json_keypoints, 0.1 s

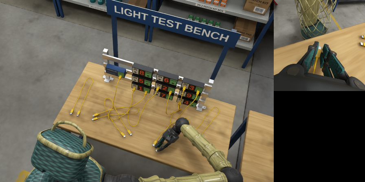R 497 -392 863, -42 50 -75, 77 64 0, 16. Base. Camera -191 -264 2591, 54 4 -84, 11 -99 3
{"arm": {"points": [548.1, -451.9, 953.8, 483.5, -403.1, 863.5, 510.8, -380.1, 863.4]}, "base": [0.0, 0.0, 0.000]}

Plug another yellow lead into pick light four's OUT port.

{"arm": {"points": [534.1, -457.5, 983.8, 481.9, -406.4, 887.0, 511.3, -388.3, 886.8]}}
